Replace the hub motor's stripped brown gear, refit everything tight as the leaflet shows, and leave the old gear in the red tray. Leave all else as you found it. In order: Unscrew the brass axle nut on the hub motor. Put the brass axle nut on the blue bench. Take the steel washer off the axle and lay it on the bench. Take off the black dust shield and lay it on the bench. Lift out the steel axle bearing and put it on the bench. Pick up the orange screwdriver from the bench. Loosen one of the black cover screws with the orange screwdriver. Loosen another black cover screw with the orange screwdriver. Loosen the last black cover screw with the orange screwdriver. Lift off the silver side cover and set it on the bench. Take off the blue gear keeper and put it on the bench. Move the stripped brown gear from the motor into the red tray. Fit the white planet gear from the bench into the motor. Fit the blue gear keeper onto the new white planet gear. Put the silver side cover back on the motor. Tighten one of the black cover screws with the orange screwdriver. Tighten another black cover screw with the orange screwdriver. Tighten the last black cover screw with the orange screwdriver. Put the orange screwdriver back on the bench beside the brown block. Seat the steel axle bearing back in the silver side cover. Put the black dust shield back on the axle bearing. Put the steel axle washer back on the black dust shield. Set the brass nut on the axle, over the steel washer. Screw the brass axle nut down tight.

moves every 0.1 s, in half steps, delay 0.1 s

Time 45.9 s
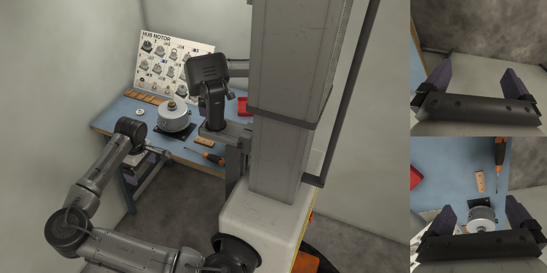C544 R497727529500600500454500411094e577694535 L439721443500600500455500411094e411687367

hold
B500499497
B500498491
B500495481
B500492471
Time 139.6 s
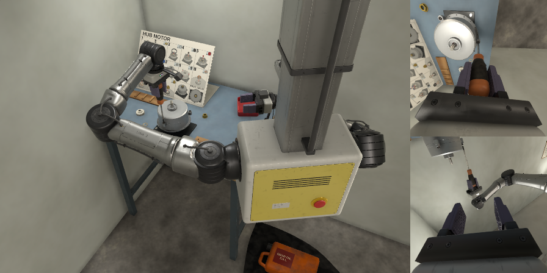C544 R529728536400500490510500400056e645753507 L445715540500600500418500443029e411690469

L497500500500624500500
L494498500500622500500
L494498500500624500500
L499500501500624500500e500500500
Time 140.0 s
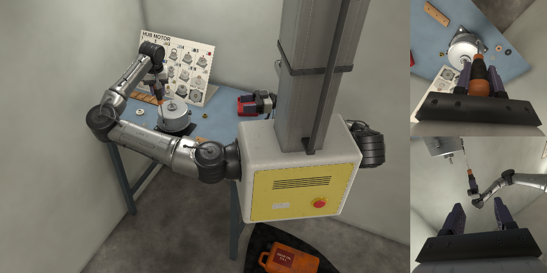C544 R528728536400500490510500400056e645753507 L445714540500600500401500517029e411690469

L497500503500624500500
L497500503501624501500
L497500503501624501500
L500498503500624500500e500498500
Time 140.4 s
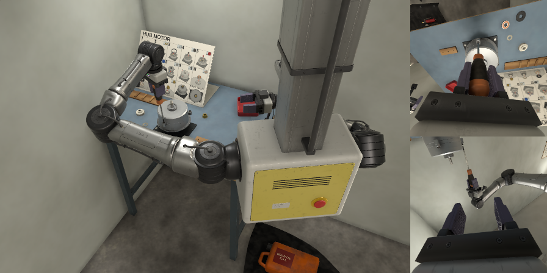C544 R528728536400500490510500400056e645753507 L444715541500600500452500588029e411691470

L502500504499624501500
L502500504500624500500
L502500504500622500500
L500500503500602500500
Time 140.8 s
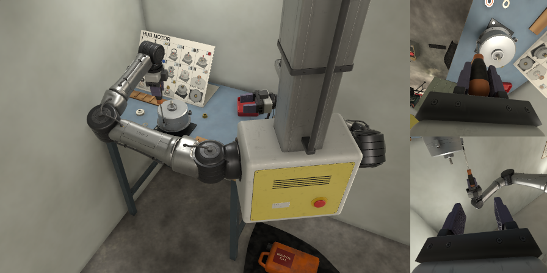C544 R529728536400500490510500400056e645753507 L444715542500600500539500592029e412691471

L500500503501578501500
L501506501500544500500e498500496
L500512500500508500500
L499510499500454500500
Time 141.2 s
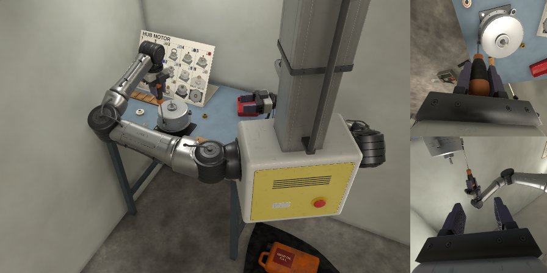C544 R528728536400500490510500400056e645753507 L445716542500600500577500564029e412692471

L497504497500408500500
L498504496500384500500e498496496
L498504496500380500500
L500504497500380500500
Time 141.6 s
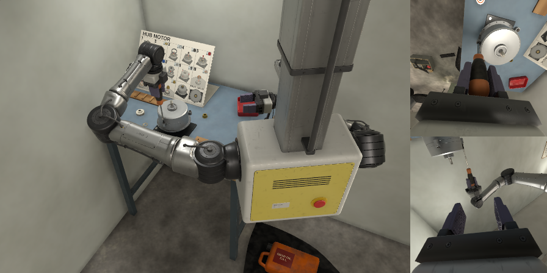C544 R528728536400500490510500400056e645753507 L444716541500600500523500597029e411691470

L500504497500378500500
L503504497500378500500e498498496
L503504497500378500500
L503504497500380500500
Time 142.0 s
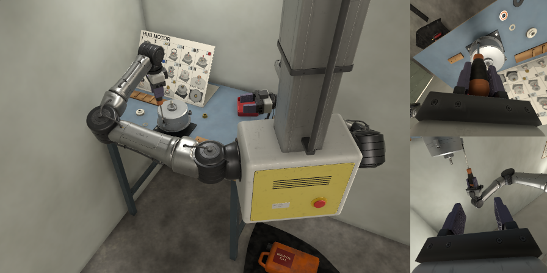C544 R528728536400500490510500400056e645753507 L444716541500600500440500580029e411691469

L503504497500380500500e498498496
L504504498501378501500
L504504498500378500500
L503504500500378500500
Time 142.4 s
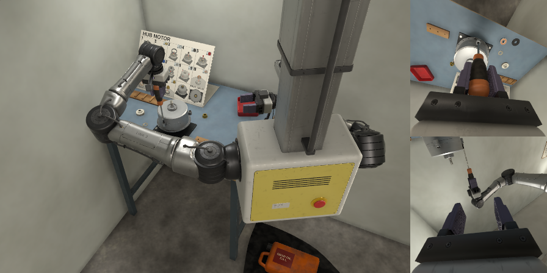C544 R528728536400500490510500400056e645753507 L445716540500600500400500507029e411691469

L503504500500378500500e501492501
L504504501500380500500
L503504503500380500500
L503504503500378500500
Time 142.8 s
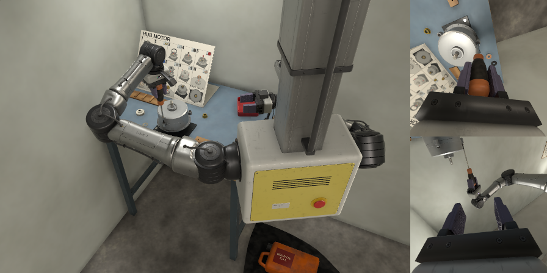C544 R528728536400500490510500400056e645753507 L446716541500600500430500429029e411690469

L500504503500378500500
L500506503500378500500e500496500
L500506503500378500500
L500506503501378501500
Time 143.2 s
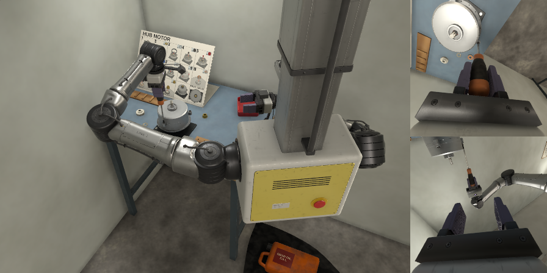C544 R528728536400500490510500400056e645753507 L446716541501600500509500400029e411689470

L500506503500386503500
L500506503499426501500
hold
hold
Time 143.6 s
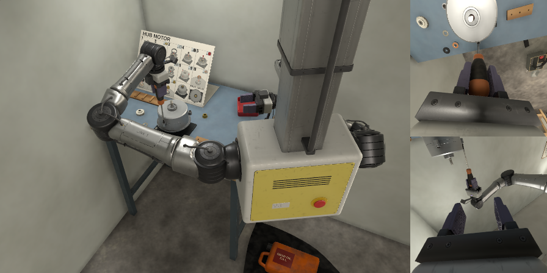C544 R528728536400500490510500400056e645753507 L446716542500600500567500426029e412690471

L500506497501498501500
hold
hold
L500498500500502500500
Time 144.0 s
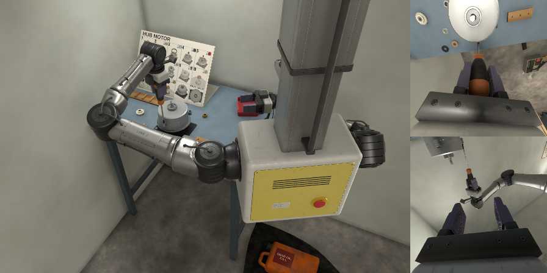C544 R528728536400500490510500400056e645753507 L446716542500600500568500427029e412690470

L500492500500512500500e500490497
L501490499500552500500
L500494497500596500500
L500498497500620500500
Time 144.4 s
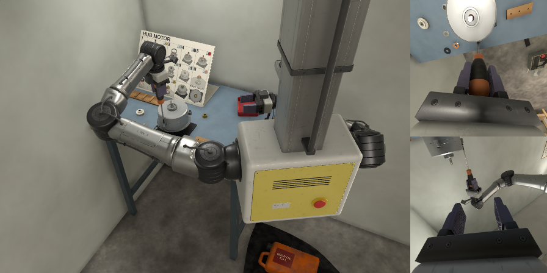C544 R529728536400500490510500400056e645753507 L446714542500600500547500412029e412689470

L501500496500624500500
L500500497500624500500e498498496
L498500496500624500500
L497498497500624500500
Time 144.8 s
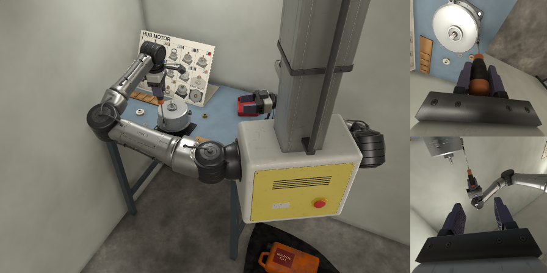C544 R529728536400500490510500400056e645753507 L446714541500600500451500413029e411689470

L497500497500624500500
L496500499500624500500
L496500499500624500500e498496496
L497500500500624500500
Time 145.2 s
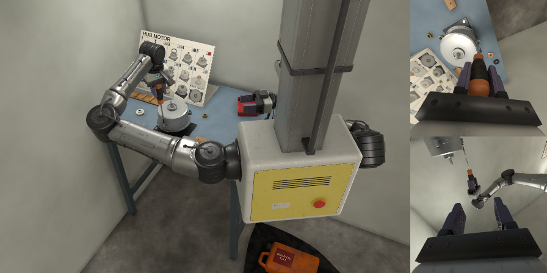C544 R529728536400500490510500400056e645753507 L445715540500600500404500473029e411690469

L496498502501624501500
L496500502501622501500
L497500503500622500500
L497500503500624500500e500502500
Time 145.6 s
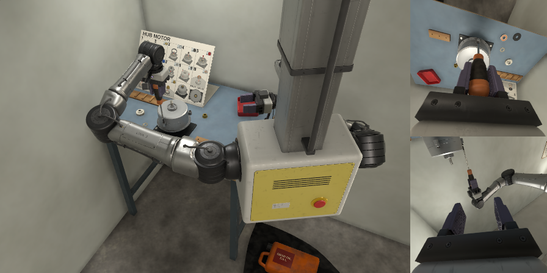C544 R529728536400500490510500400056e645753507 L444715541500600500419500558029e411691469

L499500504500624500500
L500498503500624500500
L500498503500624500500e502500504
L500500503501626501500
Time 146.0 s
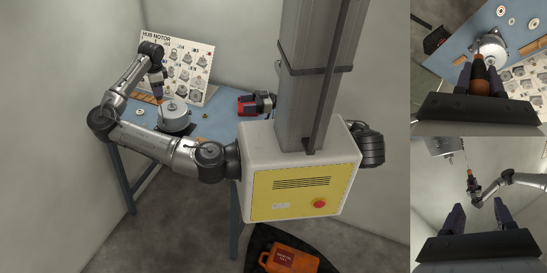C544 R528728536400500490510500400056e645753507 L444714541500600500495500600029e411691470

L502500504501620501500
L502500504500602500500
L502500504500578500500e501494501
L501506501500546500500
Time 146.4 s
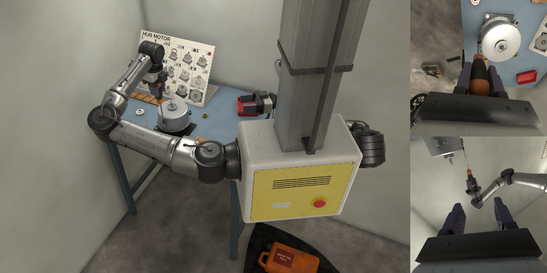C544 R529728536400500490510500400056e645753507 L445714542500600500568500573029e412691471

L499512499500508500500
L497510497500454500500
L499504499500408500500
L500504497500384500500
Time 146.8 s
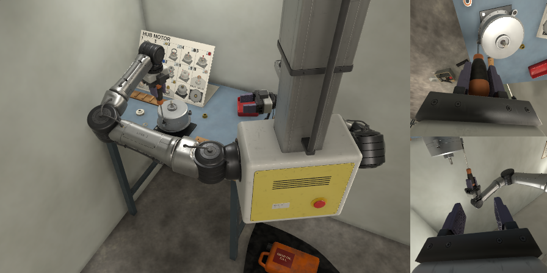C544 R528728536400500490510500400056e645753507 L444716542500600500552500585029e411692470

L500504497500380500500
L500504497500378500500e498496496
L501504496500378500500
L501504496500380500500
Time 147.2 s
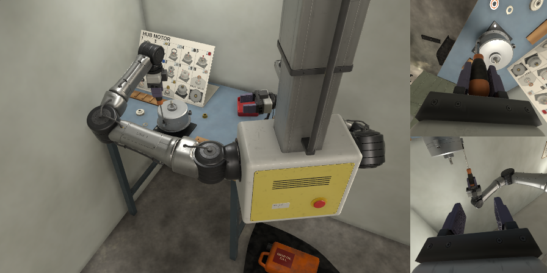C544 R528728536400500490510500400056e645753507 L444716541500600500480500598029e411691470

L501504496500380500500
L503504497500378500500e498496496
L503504497500378500500
L504504498500380500500
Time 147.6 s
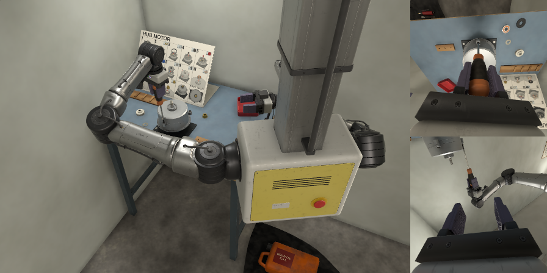C544 R528728536400500490510500400056e645753507 L445716541500600500412500548029e411691469

L504504498500378500500
L504504501500378500500
L504504501500378500500e501492501
L503504503500378500500
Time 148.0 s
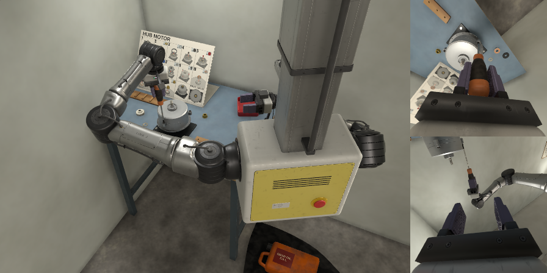C544 R528728536400500490510500400056e645753507 L445716540500600500406500465029e411690469

L501504501501378501500
L501504501501380501500
L501504501501380501500
L500504503500380500500e500498500
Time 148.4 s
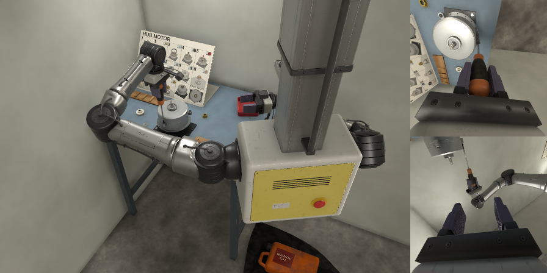C544 R529728536400500490510500400056e645753507 L446716541500600500477500403029e411690470

L499506504500378500500
L499506504500378500500
L500506503499386501500e501494501
L501506501500426503500
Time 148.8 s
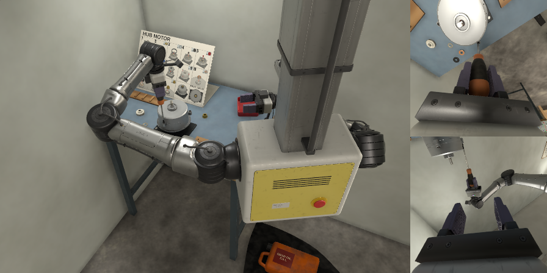C544 R528728536400500490510500400056e645753507 L446715542501600500550500413029e412689470

L500506500
L500506500500494500500
hold
hold
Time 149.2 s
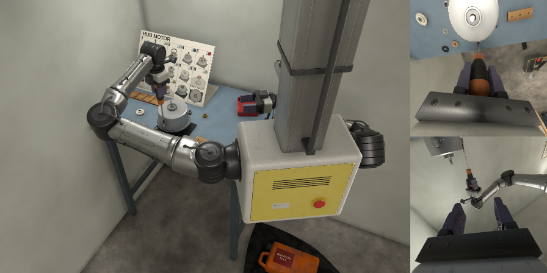C544 R528728536400500490510500400056e645753507 L446715542500600500567500426029e412689470

L501498499501502501500
L501492499501512501500
L500490497500552500500
L500494497500596500500
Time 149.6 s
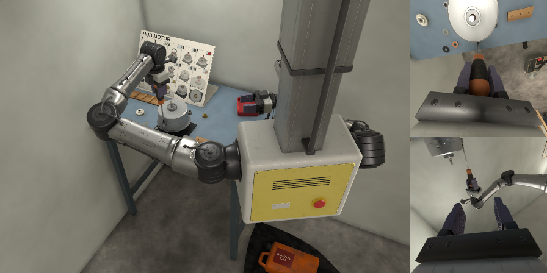C544 R529728536400500490510500400056e645753507 L446714541500600500555500416029e412689470

L500498497500618500500
L500500497500624500500
L500500497500624500500e500498500
L500500497500622500500
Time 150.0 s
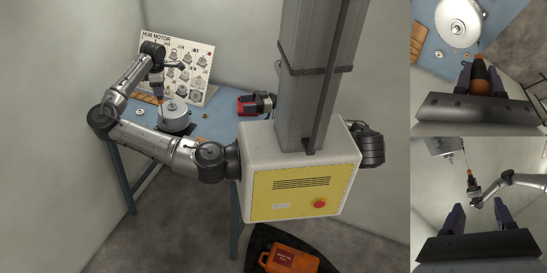C544 R529728536400500490510500400056e645753507 L446714541500600500482500402029e411690470

L497500497500624500500
L497500497500624500500
L496500499500624500500e498498496
L496500499500624500500
